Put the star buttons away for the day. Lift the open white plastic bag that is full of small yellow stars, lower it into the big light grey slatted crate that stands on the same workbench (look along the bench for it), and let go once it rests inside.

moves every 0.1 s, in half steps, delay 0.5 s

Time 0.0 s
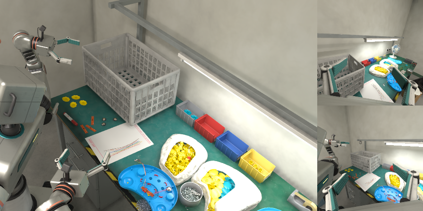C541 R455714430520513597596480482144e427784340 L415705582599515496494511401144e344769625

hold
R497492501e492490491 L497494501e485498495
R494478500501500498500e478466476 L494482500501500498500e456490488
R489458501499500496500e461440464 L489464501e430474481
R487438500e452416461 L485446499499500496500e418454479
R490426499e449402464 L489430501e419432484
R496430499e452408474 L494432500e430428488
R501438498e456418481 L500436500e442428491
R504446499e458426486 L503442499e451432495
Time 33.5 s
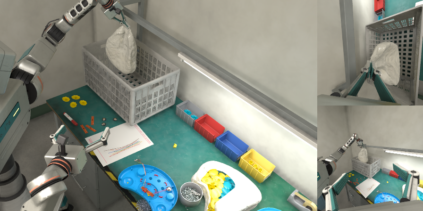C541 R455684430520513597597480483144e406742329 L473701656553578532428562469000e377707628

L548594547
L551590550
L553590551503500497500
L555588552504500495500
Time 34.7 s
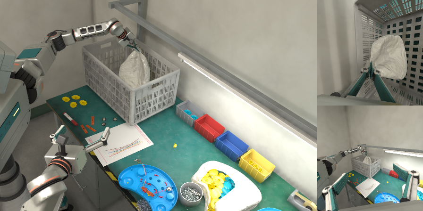C541 R456684430520513597597480483144e406742329 L491753677555576536430565470000e376721630

L448560441483504520500
L451564444483504520500
L458570448483504520500
L464576455483504520500
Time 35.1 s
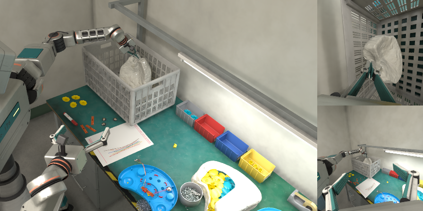C541 R455684430520513597597480483144e406742329 L490765674552579532427560468000e376722630

L473580462483504520500
L478582470486502518500
L485582474486502518500
L489572477489502515500
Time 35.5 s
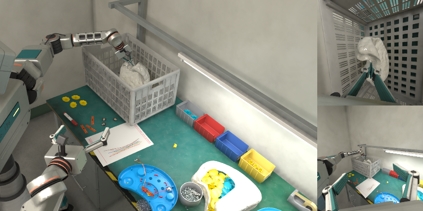C541 R455684430520513597597480483144e406742329 L482774665544586524421550465000e372726631

L493558483492502512500
L495538490495500509500
L497520495496500505500
hold
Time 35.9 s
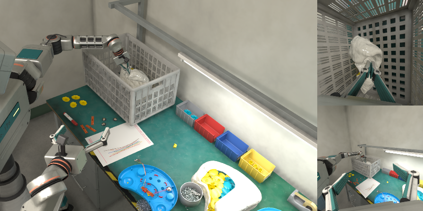C541 R455684430520513597597480483144e406742329 L478786659536592516416539463000e372726631

hold
hold
hold
hold
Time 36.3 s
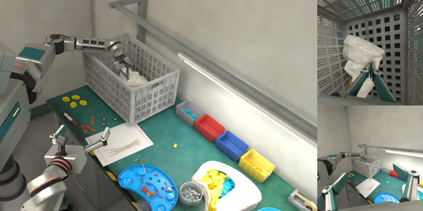C541 R455684430520513597597480483144e406742329 L477795657530595512413532462000e375725630

hold
hold
hold
hold
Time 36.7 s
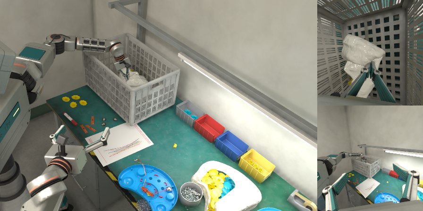C541 R455684430520513597597480483144e406742329 L477795657529595511413531462000e376725630

hold
hold
hold
hold
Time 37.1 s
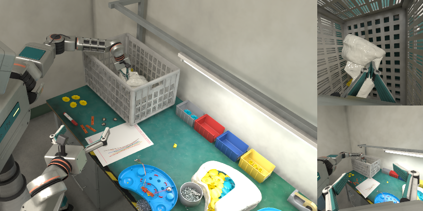C541 R455684430520513597597480483144e406742329 L477795657529595511413531462000e376725630

hold
hold
hold
hold
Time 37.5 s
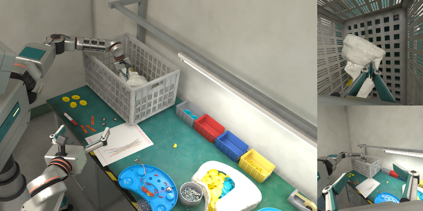C541 R455684430520513597597480483144e406742329 L477795657529595511413531462000e376725630

hold
hold
hold
hold
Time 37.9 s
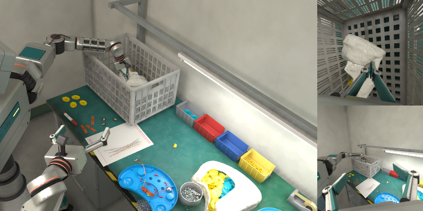C541 R455684430520513597597480483144e406742329 L477795657529595511413531462000e376725630

hold
hold
hold
hold
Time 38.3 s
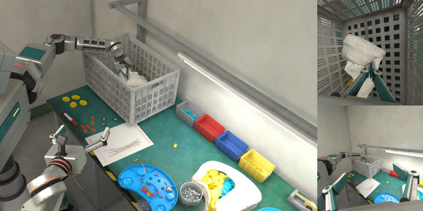C541 R455684430520513597597480483144e406742329 L477795657529595511413531462000e376725630

hold
hold
hold
hold
